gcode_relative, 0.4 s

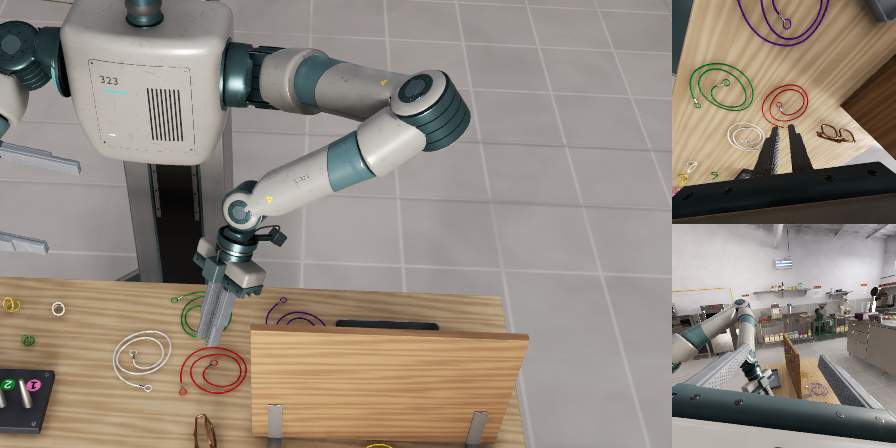R 551 -25 427, 9 99 -7, 97 -11 -24, 128. L 499 176 87, 36 -23 -91, 67 73 8, 16. Camera 1476 387 1362, -71 0 -71, -6 100 6

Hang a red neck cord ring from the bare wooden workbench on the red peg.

T2 G91 G1 X-1.5 Y-6.5 Z-11.1 A-1.5 B1.4 C1.6 S16.5
